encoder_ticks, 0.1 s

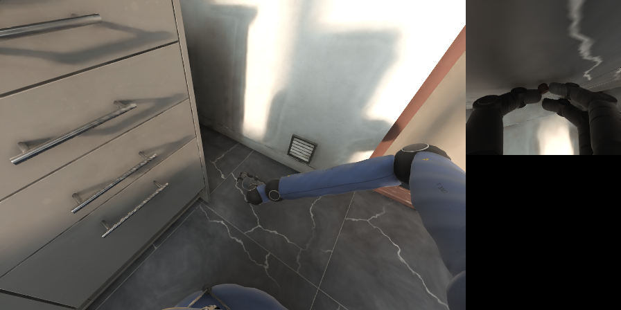R joints 72 24 -122 102 -3 -67 43, 798 27 17, 80 11 -59, 4 97 23, 5, tips 0 -15 158, 15 18 160, -15 9 159. Torso joints 47. Base. Head 10 45. Camera 134 12 865, 69 12 -71, 17 -99 0
2868,2317,665,3206,2018,1286,2542,5,0,-15,158,15,18,160,-15,9,159,47,0,0,2048,2161,2561

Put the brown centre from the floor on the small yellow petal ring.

2868,2320,670,3211,2013,1284,2541,2,0,-13,157,15,15,159,-15,8,159,47,0,0,2048,2160,2561
